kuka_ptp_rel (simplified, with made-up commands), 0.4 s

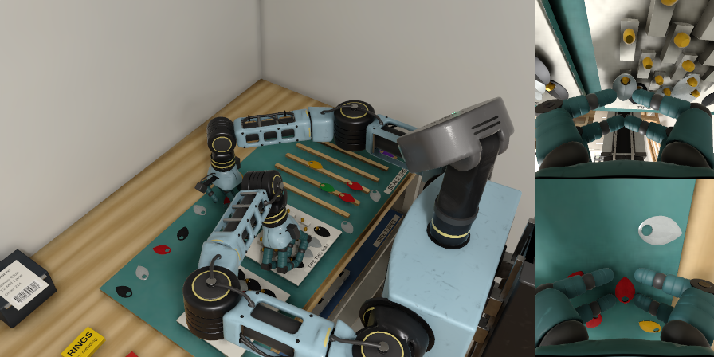R joints 86 19 -90 55 89 -85 46, 602 -135 7, 0 4 -100, 99 -17 -1, 22, tips 19 -19 108, 19 18 108, -19 18 108, -19 -19 107. L joints 91 12 -95 92 -70 90 -14, 351 -26 35, -34 2 -94, -6 -100 -1, 16, tips 19 16 109, 19 -17 109, -19 -7 108, -19 6 108. Torso joints 637. Base. Camera 6 647 1023, 37 -62 -69, -87 -50 -2

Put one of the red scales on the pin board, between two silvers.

R: PTP_REL {A1 -0.20, A2 -0.25, A3 0.06, A4 -0.43, A5 -0.13, A6 0.10, A7 -0.18}
R: GRIP(23.6)
L: PTP_REL {A1 -0.20, A2 0.04, A3 -0.17, A4 -0.15, A5 -0.18, A6 -0.13, A7 -0.23}
L: GRIP(1.3)
